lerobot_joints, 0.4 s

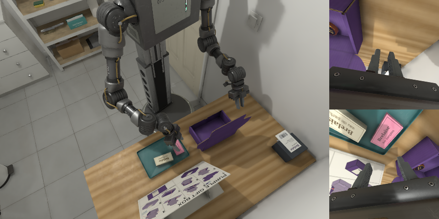R joints 8 24 -12 94 -57 -55 40, 491 -260 848, 39 18 -90, -56 82 -8, 62. L joints 5 2 -14 94 -2 -68 7, 539 175 859, 50 -8 -86, 17 99 0, 20. Torso joints 914. Base. Camera 778 -505 1851, -44 27 -86, 61 79 -6
{"right_j1.pos": 8.1, "right_j2.pos": 23.8, "right_j3.pos": -12.3, "right_j4.pos": 94.5, "right_j5.pos": -57.5, "right_j6.pos": -55.1, "right_j7.pos": 39.7, "right_grip.pos": 56, "left_j1.pos": 5.2, "left_j2.pos": 2.2, "left_j3.pos": -13.7, "left_j4.pos": 93.9, "left_j5.pos": -1.8, "left_j6.pos": -68.3, "left_j7.pos": 6.6, "left_grip.pos": 18, "t1.pos": 913.7, "forward.pos": 0.0, "left.pos": 0.0, "turn_left.pos": 0.0}

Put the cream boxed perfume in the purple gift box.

{"right_j1.pos": 18.8, "right_j2.pos": 35.3, "right_j3.pos": -16.4, "right_j4.pos": 72.2, "right_j5.pos": -72.3, "right_j6.pos": -34.1, "right_j7.pos": 14.5, "right_grip.pos": 56, "left_j1.pos": 5.2, "left_j2.pos": 2.2, "left_j3.pos": -13.8, "left_j4.pos": 93.9, "left_j5.pos": -1.7, "left_j6.pos": -68.3, "left_j7.pos": 6.6, "left_grip.pos": 18, "t1.pos": 913.7, "forward.pos": -0.1, "left.pos": 0.0, "turn_left.pos": 0.0}
